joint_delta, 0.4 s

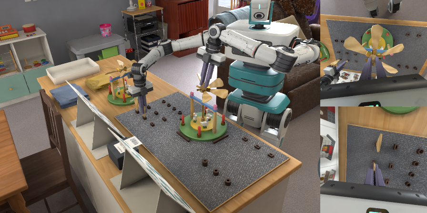R joints 70 57 -72 74 -100 89 -59, 518 -430 68, 0 0 -100, -97 26 0, 3. L joints 100 1 -75 90 -87 96 -91, 398 -105 279, 13 -16 -98, 4 99 -15, 15. Torso joints 389. Base. Camera 1406 550 889, -62 -59 -52, -66 75 -7

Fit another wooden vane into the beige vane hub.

R537504529493557570509497 L500500500499500500500486 B500500500
